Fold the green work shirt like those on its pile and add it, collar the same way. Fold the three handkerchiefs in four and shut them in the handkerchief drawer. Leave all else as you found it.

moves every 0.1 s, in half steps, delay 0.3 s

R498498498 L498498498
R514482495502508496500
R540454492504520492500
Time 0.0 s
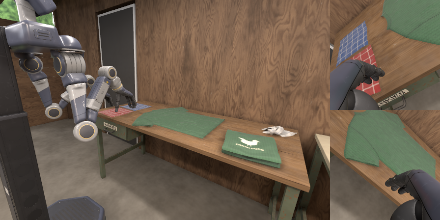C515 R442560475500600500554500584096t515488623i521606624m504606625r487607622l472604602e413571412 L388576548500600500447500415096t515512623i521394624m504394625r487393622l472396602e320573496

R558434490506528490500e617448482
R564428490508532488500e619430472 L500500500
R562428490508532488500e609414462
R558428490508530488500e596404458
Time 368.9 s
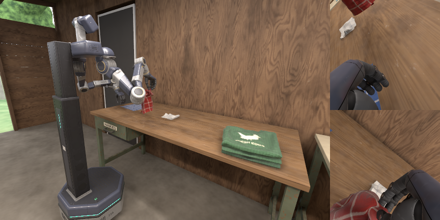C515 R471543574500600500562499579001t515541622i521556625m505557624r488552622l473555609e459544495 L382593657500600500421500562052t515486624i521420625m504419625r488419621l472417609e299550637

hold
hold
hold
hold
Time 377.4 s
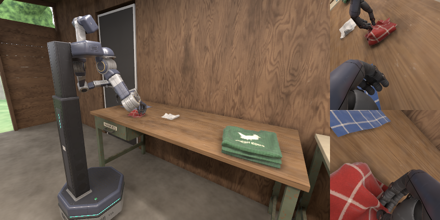C515 R446603600500600500544500590001t515541622i521556625m505557624r488552622l473555609e448557499 L382593657500600500421500562052t515486624i521420625m504419625r488419621l472417609e299550637

R505478518
R509480520
R509482524
R511486524
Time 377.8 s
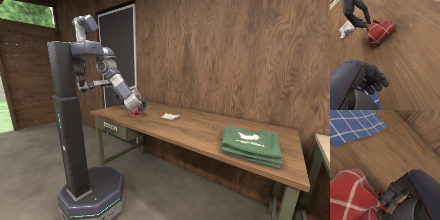C515 R447597604500600500545500590001t515541622i521556625m505557624r488552622l473555609e450556503 L382593657500600500421500562052t515486624i521420625m504419625r488419621l472417609e299550637

R511490524
R511494524
R513498523
R511502518
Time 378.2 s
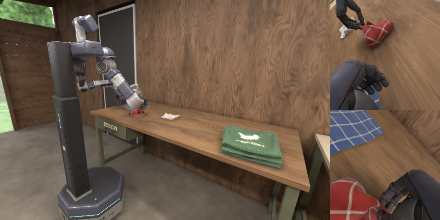C515 R449594610500600500544500590001t515541622i521556625m505557624r488552622l473555609e453555509 L382593657500600500421500562052t515486624i521420625m504419625r488419621l472417609e299550637

R508506512
R508510508
R506512504
R502514498
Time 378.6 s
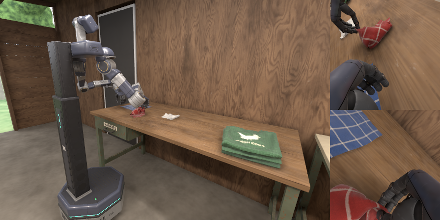C515 R452594614500600500545500590001t515541622i521556625m505557624r488552622l473555609e454555513 L382593657500600500421500562052t515486624i521420625m504419625r488419621l472417609e299550637

R500514492
R498514488
R497514486
R495514482e497502482
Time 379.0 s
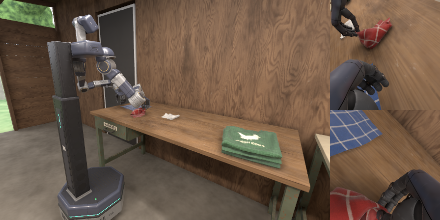C515 R453598614500600500545500590001t515541622i521556625m505557624r488552622l473555609e453555513 L382593657500600500421500562052t515486624i521420625m504419625r488419621l472417609e299550637

R493514478
R493512478
R491512476500498500500
R489510476
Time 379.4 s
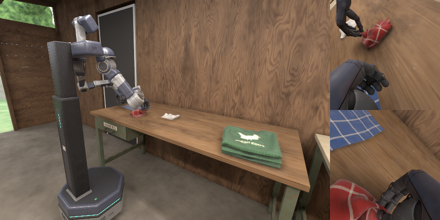C515 R452601611500600500545500590001t515541622i521556625m505557624r488552622l473555609e452556509 L382593657500600500421500562052t515486624i521420625m504419625r488419621l472417609e299550637

R489510474
R487510473
R487508475
R493504484
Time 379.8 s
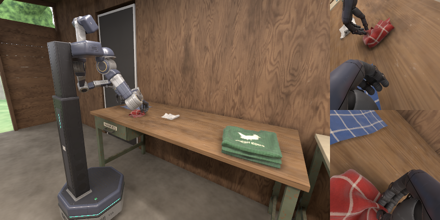C515 R450603607500600500544500590001t515541622i521556625m505557624r488552622l473555609e449558504 L382593657500600500421500562052t515486624i521420625m504419625r488419621l472417609e299550637

hold
hold
hold
hold
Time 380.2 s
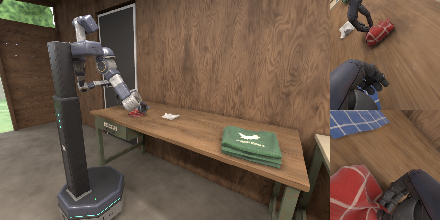C515 R448605602500600500544500590001t515541622i521556625m505557624r488552622l473555609e447558500 L382593657500600500421500562052t515486624i521420625m504419625r488419621l472417609e299550637

hold
hold
R498508498
R498516498
R498512496t501503499i500498499m500499500r500502500l500502500
